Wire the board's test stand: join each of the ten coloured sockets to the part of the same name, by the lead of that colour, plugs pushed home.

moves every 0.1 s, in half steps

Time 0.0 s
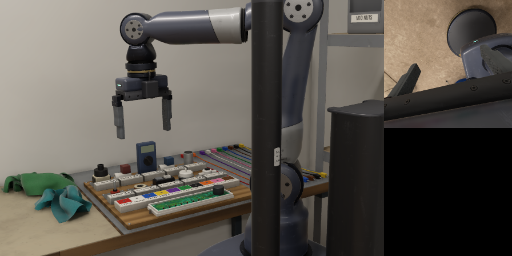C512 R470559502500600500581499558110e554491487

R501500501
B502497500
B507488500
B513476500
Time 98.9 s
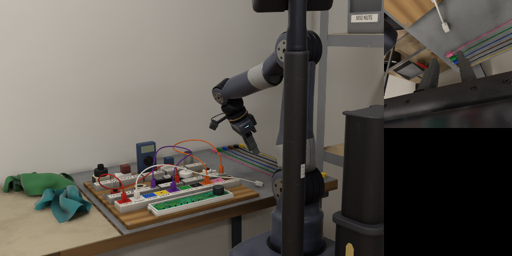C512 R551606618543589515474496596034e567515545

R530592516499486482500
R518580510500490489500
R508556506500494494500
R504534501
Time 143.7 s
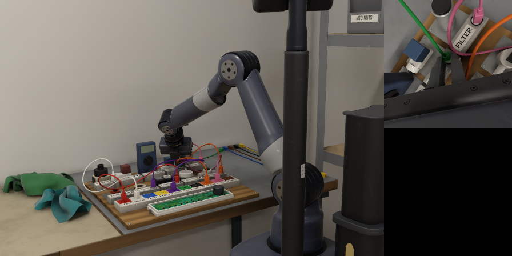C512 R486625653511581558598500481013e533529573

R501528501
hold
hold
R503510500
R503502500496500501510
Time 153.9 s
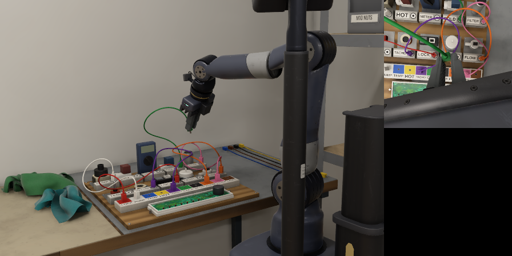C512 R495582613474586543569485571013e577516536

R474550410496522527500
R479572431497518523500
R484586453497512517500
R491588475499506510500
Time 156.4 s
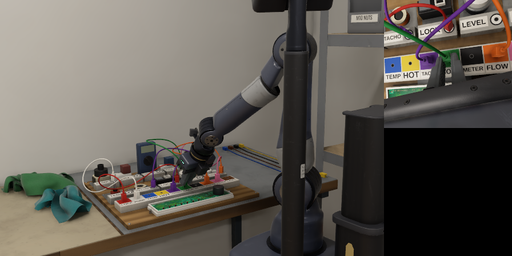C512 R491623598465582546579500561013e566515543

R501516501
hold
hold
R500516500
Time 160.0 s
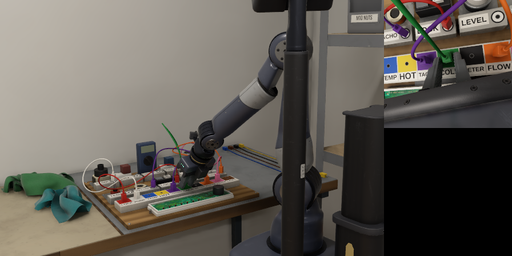C512 R491625598465582546580500561023e563515544

hold
hold
hold
hold
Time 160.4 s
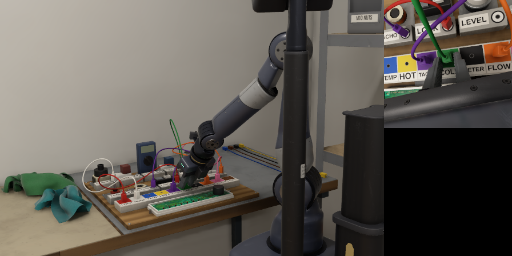C512 R491625598465582546580500561023e563515544

hold
hold
hold
hold
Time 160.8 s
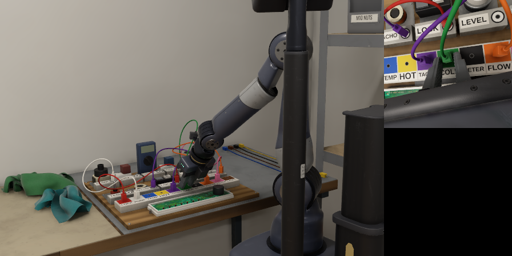C512 R491625598465582546580500561023e563515544

hold
hold
hold
hold
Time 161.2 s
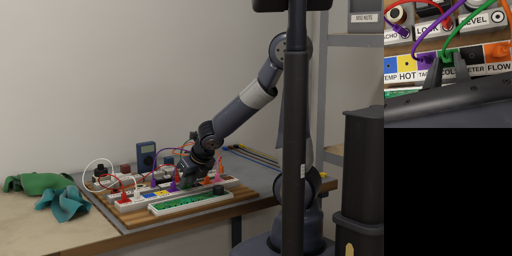C512 R491625598465582546580500561023e563515544

hold
hold
hold
hold
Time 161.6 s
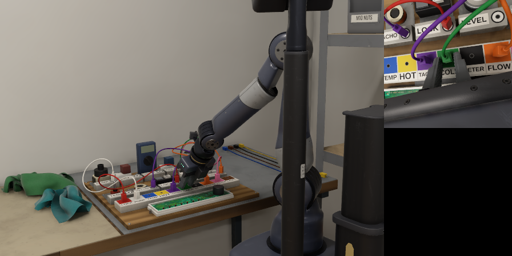C512 R491625598465582546580500561023e563515544

hold
hold
R508484492
R514464483
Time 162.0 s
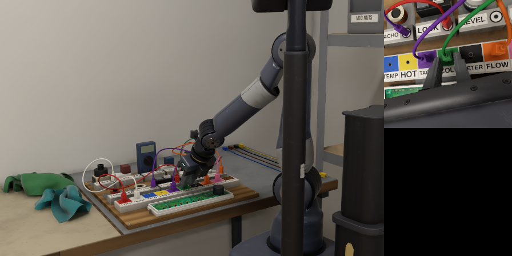C512 R492623597465582546580500561023e565515543

R517432480
R514406483
R508394489
R504390496499500501511
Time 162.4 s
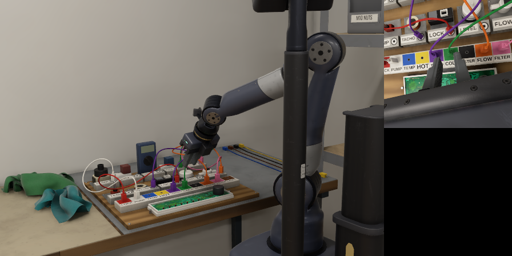C512 R494603594465582546580500561023e582516535

R506392508496506507500
R507400524492514511500
R513416549487524518500
R520438574483530525500
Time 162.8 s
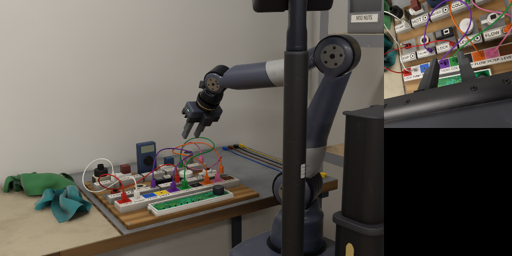C512 R496583601462581545586513549034e589518530

R524466592482534530500
R526486599482536530500
R526502596482536530500
R524510592480536531500
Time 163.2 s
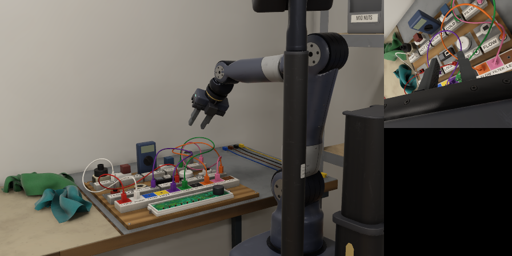C512 R502580622456578544590539522034e579517529

R523516588480538531500
R523520582482538530500
R523520579482536530500
R521518578480536531500
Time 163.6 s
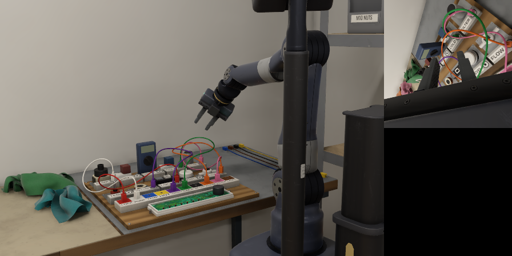C512 R506585639450574545580559490034e571515538

R521520578480536531500
R520520576482536530500
R521520575480536531500
R520518574480536531500
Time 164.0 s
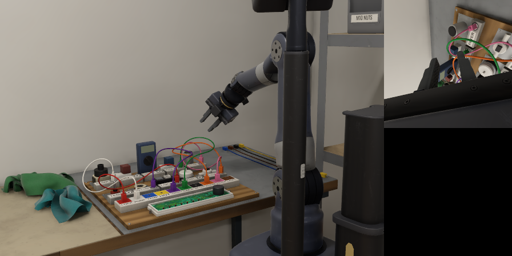C512 R511589656446569548558572461034e566516551

R520518571482536530500
R520518571482536530500
R520518574480536531500
R520516574480536531500
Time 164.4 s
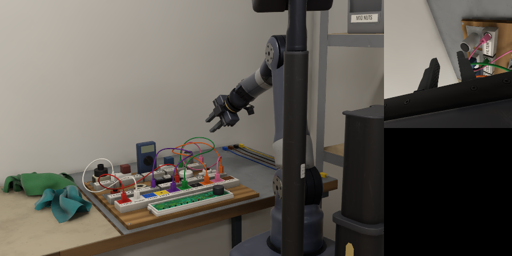C512 R515594672445564553527574438034e564518564

R521518575480536531500
R521518572482536530500
R523518574480536528500
R521518575480536531500
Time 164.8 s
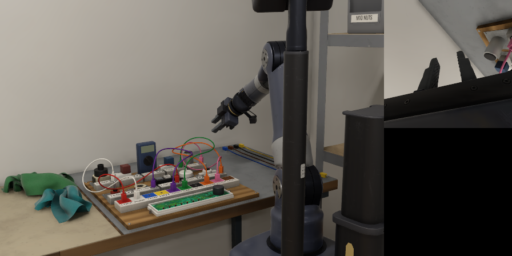C512 R520598688446561558493565425034e563522577

R523518576480536531500
R523520576480536531500
R524518578482536530500
R524520581482536530500
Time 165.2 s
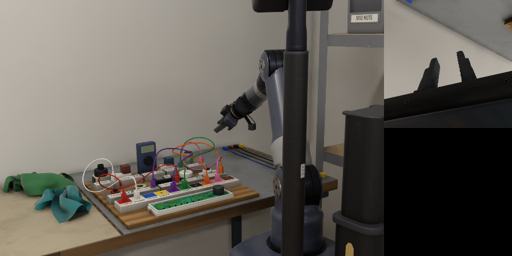C512 R525602705449558564458548423034e563529590

R526522585480538531500
R526524585480536531500
R527526589480536531500
R528534593479538530500
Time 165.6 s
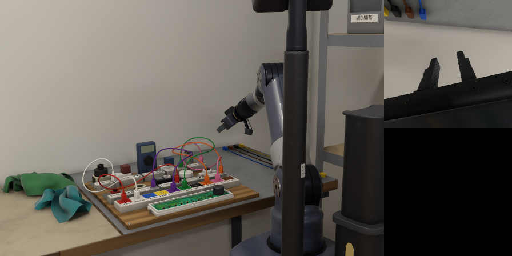C512 R530609724454557568430524433034e564540604

R527544589482536527500
R526554585484534527500
R520560565487526521500
R514562545490518516500
